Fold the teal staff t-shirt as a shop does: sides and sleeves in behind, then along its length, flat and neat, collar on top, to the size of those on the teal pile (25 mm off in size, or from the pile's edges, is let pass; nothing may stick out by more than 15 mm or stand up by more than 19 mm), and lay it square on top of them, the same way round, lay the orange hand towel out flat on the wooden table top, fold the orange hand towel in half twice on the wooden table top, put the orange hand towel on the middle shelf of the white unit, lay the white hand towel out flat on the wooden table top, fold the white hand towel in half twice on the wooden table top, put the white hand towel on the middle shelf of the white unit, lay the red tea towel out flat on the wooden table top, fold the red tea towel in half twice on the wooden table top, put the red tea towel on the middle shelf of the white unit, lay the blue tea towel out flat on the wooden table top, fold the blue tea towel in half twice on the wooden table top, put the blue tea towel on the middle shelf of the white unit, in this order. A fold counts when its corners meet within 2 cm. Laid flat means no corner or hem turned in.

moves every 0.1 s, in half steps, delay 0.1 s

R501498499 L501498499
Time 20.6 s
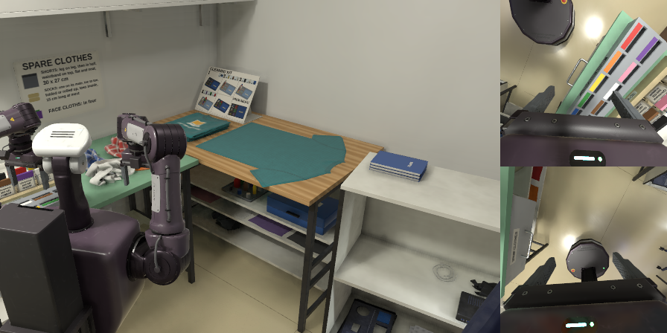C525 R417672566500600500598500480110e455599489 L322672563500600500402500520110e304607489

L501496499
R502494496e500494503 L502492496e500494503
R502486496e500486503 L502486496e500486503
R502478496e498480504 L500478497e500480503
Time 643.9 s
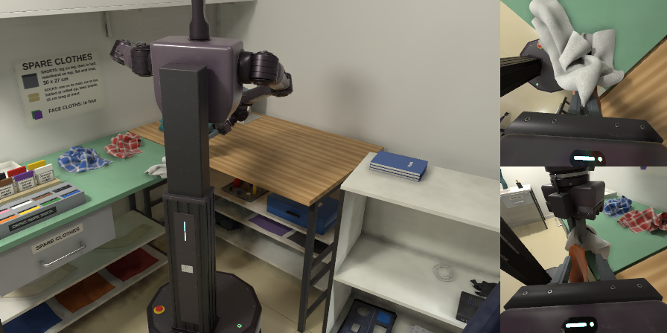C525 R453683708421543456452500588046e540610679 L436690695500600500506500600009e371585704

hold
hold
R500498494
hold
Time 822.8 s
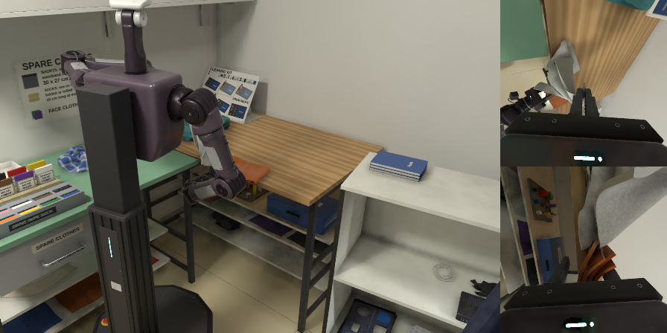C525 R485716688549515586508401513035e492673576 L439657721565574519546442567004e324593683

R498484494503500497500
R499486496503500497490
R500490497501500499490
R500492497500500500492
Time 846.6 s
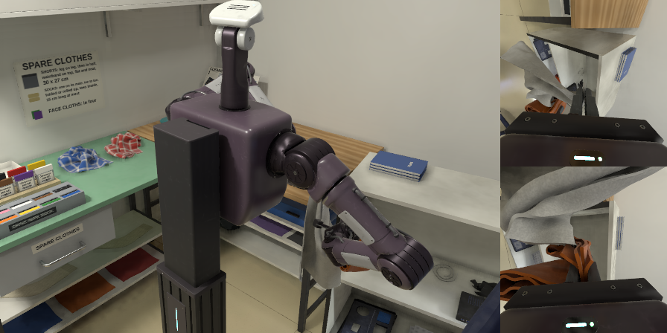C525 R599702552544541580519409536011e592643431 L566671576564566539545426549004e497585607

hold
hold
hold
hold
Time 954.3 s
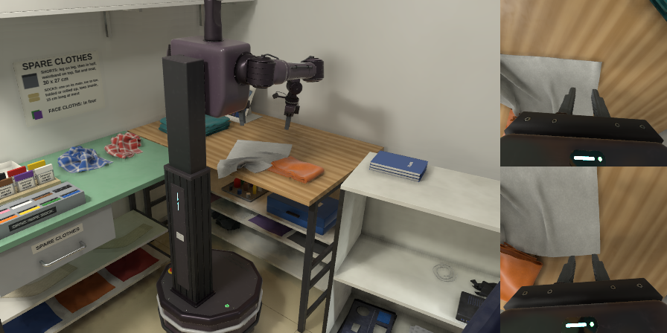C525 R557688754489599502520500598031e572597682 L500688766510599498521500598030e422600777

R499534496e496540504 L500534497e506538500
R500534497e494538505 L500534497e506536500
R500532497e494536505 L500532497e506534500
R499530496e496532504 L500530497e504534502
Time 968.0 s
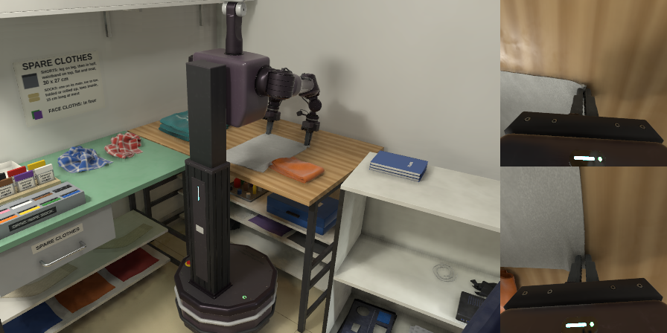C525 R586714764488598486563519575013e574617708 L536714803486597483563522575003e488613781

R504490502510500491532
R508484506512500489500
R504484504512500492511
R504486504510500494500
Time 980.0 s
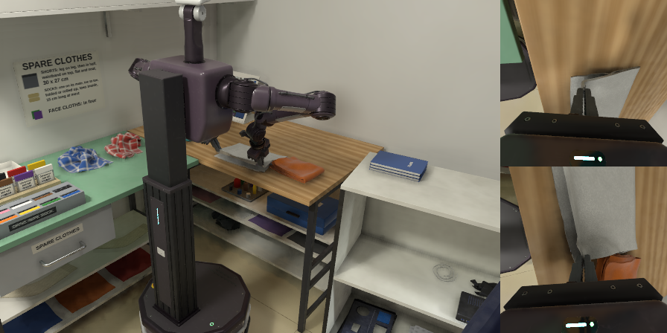C525 R521707685514589544558457569004e574615619 L471707723541589522558456569003e378613740

R495514491503500497500 L495514491503500497500
R496508493 L496508493
R497504497 L499504496501500499500
hold
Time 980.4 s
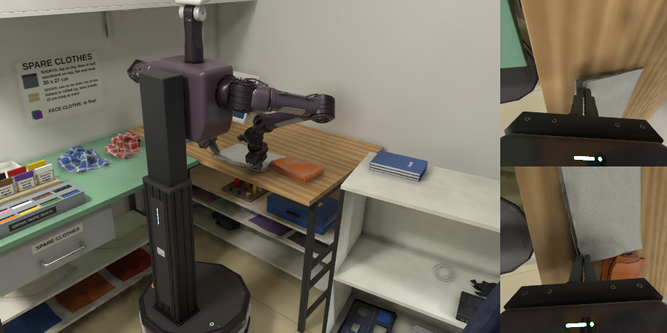C525 R521710684516588545558455568004e574617619 L470710722542588523557455569003e377614739

hold
hold
R500500497501500499514 L499498499500500500515
hold
hold
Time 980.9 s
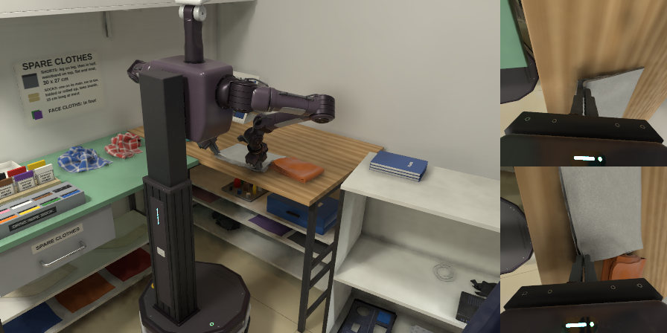C525 R521710684516588545557454568004e574617619 L470710722542588523557455568003e377614739

hold
hold
hold
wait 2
R499498496 L498498494
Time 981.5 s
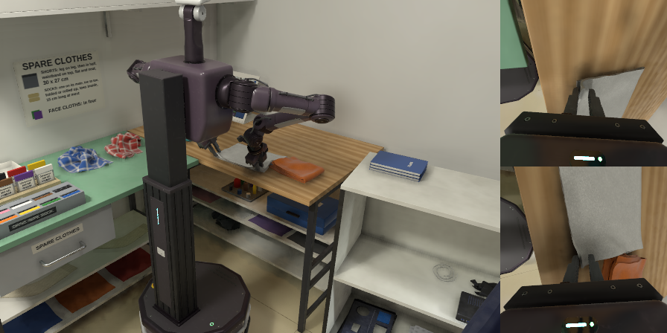C525 R521710684516588545557454568018e574617619 L470710722542588523557455568018e377614739

R496496493 L495498491
R491494490501500501503 L492496488
R488492487 L489492488
R490488485499500501500 L488486487500500500503
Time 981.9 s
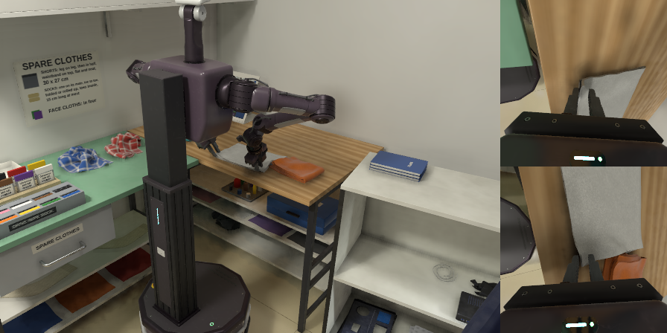C525 R519709682515588546558455568018e574617618 L468709720542588523557455568018e376613738

R489482488497500500500 L491482487500500503500
R491476490496500501507 L494476490498500504507
R493470493493500501500 L495470491497498505500e512486511
R498464494493502501504 L496464493497498508504
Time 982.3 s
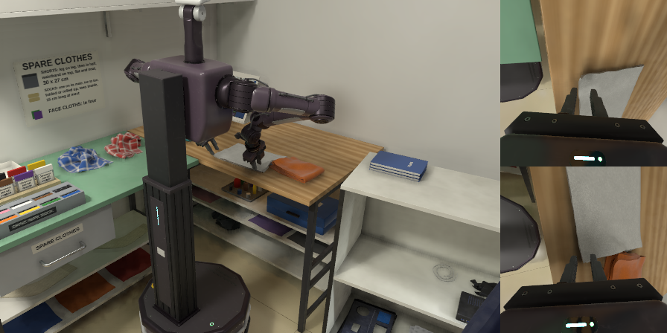C525 R517703680515590542558458570029e574617620 L467703718539590522558458570029e375611738

R500460497491502502500 L499460496495498510500
R505456503487502503506 L504458504494498511506
R511454512486502505500 L510454515492498512500
R519450521487502506506e503446513 L518450524491500514506
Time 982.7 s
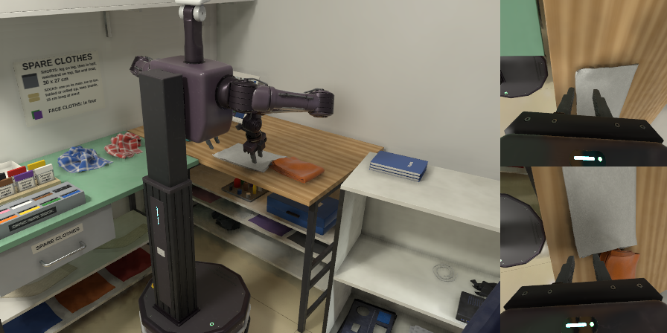C525 R519695681513593535560465572035e574612624 L468695719533593518560465572035e382608743

R525448528487502509500e501428507 L527448530491500514500
R527452530488500508503e502438506 L527452530492498512503
R523462525491500505500e497450508 L523460525495498510500
R515474516494500502500e497464505 L516474515497500505500
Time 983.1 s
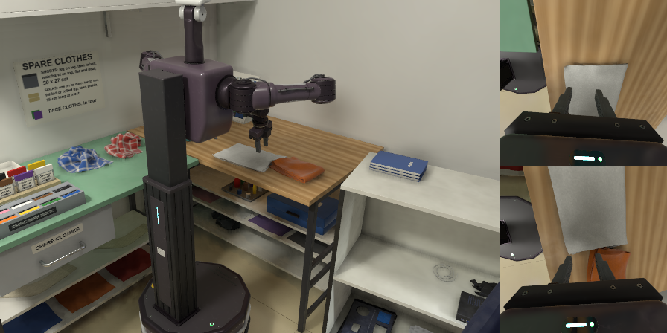C525 R524685688508596526562475574044e574598626 L473685726525596513562474574044e391602747

R505488506e499482501 L507488505
hold
hold
hold
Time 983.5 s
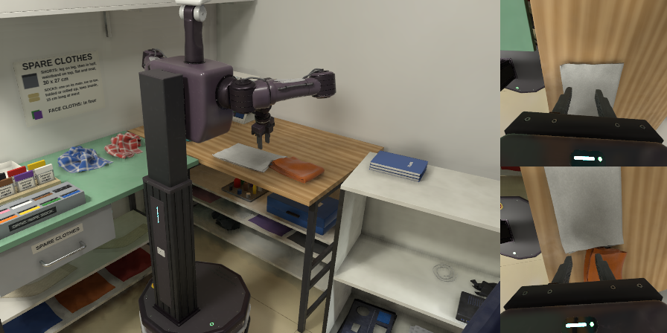C525 R525683689507596525562476574044e573595626 L474683727524596512563476574044e392602747

R523504501496502501503
R545508506493504504510
R566512508490508504500
R579516510486510505516
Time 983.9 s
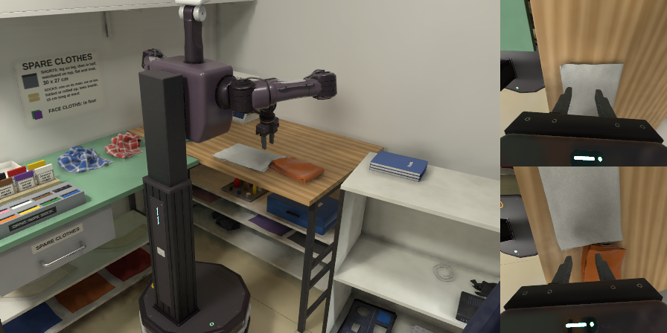C525 R536686691506598518566482573047e574596623 L474683727524596512563476574044e392602747

R579522510484510506500
R572526509486508505511
R563528508486510505500
R553530509486510505504
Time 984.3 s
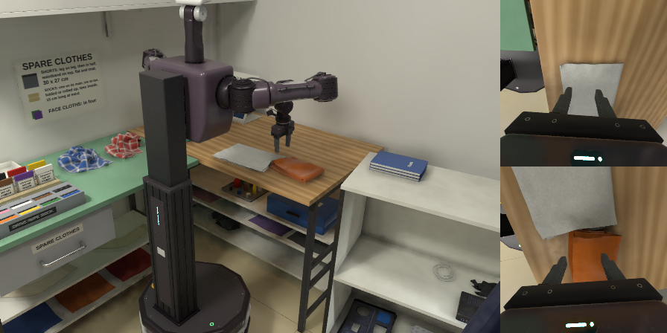C525 R551692693502600506572494569070e575598623 L474683727524596512563476574044e392602747

R542534508488508505500
R535538506490506504500
R529544506e491514526
R524548506
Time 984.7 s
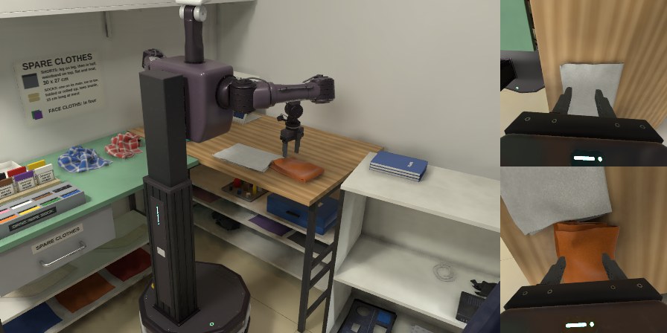C525 R558700695500600500574500567070e573602628 L474683727524596512563476574044e392602747

R515546502
R507538499
R501528499
R499522499
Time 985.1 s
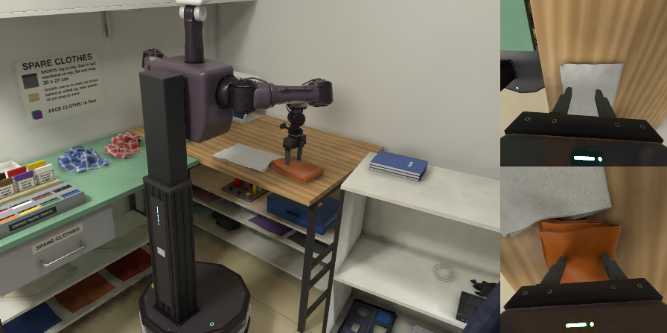C525 R561709695500600500574500567070e572606630 L474683727524596512563476574044e392602747

R499514499
R500506497
R502502496
R503502492500498500500
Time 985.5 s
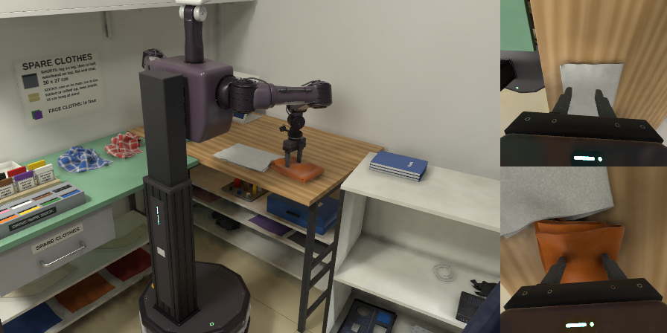C525 R561711695500600500574500567069e572607630 L474683727524596512563476574044e392602747

R503502489
R505500485500496500500
R507500483500494500500
R507500483
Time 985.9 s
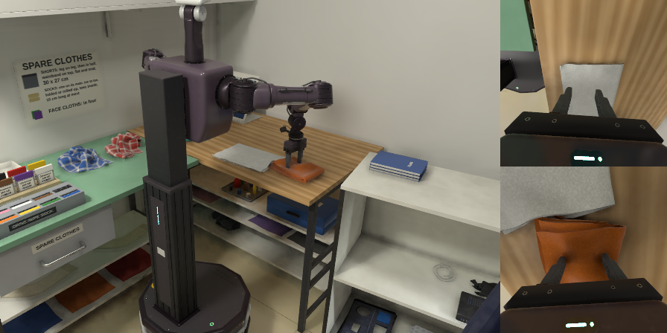C525 R562711693500600500572500570070e573607628 L474683727524596512563476574044e392602747

R506500486500496500500
R505500490
R502494493
R500488494
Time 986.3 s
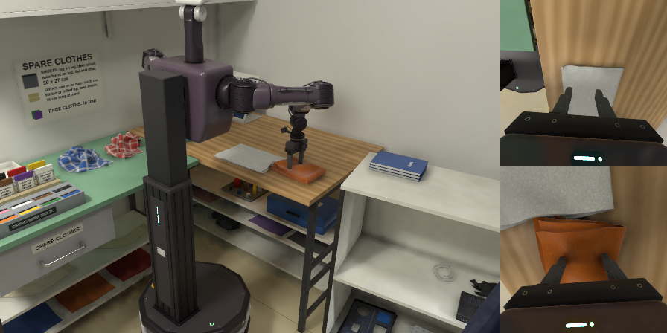C525 R563710692500600500571500571070e573606627 L474683727524596512563476574044e392602747

R500480497
R499474499500500500497
R496472498501500499500
R492472497503502497494
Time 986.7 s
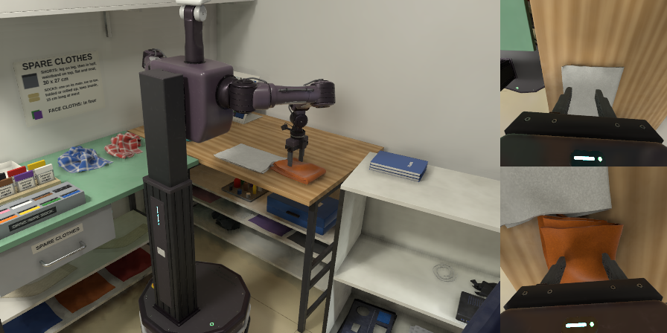C525 R562705692500600501571499570070e574604625 L474683727524596512563476574044e392602747

R483472493502504496500
R472474490502504496494
R464474489503502497500e500484497 Le503502500
R457472488503502497496
